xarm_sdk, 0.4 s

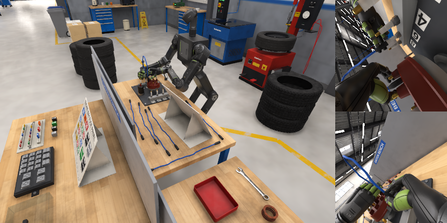R 447 -113 943, -29 96 4, 95 28 8, 8, tips 19 39 124, 25 63 127, 6 62 128, -10 43 56, -22 42 51. L 463 12 979, 79 60 -9, -61 80 1, 26, tips 15 -26 124, 24 -68 125, 6 -68 125, -10 -40 66, -21 -39 60. Base. Camera 902 1472 1708, -32 -74 -59, -92 40 0
right.set_servo_cartesian([447.1, -113.2, 943.1, 62.0, -84.6, -135.3])
right.set_gripper_position(71)
right.move_thumb(19.2, 39.3, 123.7)
right.move_index(25.2, 62.5, 126.9)
right.move_middle(5.8, 62.1, 127.9)
right.move_ring(-9.8, 42.7, 56.1)
right.move_little(-21.6, 41.9, 51.1)
left.set_servo_cartesian([462.6, 12.2, 979.3, 171.4, 84.5, -151.3])
left.set_gripper_position(235)
left.move_thumb(15.4, -26.2, 124.2)
left.move_index(23.5, -67.7, 125.2)
left.move_middle(6.3, -67.7, 125.2)
left.move_ring(-9.9, -39.9, 65.8)
left.move_little(-21.4, -39.2, 59.7)
base.move(0.0, 0.0, 0.0)

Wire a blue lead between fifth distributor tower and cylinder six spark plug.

right.set_servo_cartesian([442.8, -112.9, 936.0, 63.5, -85.7, -136.3])
right.set_gripper_position(0)
right.move_thumb(19.8, 65.3, 110.6)
right.move_index(21.5, 43.1, 119.9)
right.move_middle(5.4, 42.9, 118.3)
right.move_ring(-9.9, 42.9, 55.9)
right.move_little(-22.0, 41.9, 51.6)
left.set_servo_cartesian([459.7, 10.0, 980.9, 171.3, 84.5, -151.4])
left.set_gripper_position(233)
left.move_thumb(15.1, -25.8, 124.2)
left.move_index(23.5, -67.6, 125.2)
left.move_middle(6.3, -67.6, 125.1)
left.move_ring(-9.9, -39.8, 65.8)
left.move_little(-21.2, -39.2, 59.7)
base.move(0.0, -0.1, 0.0)
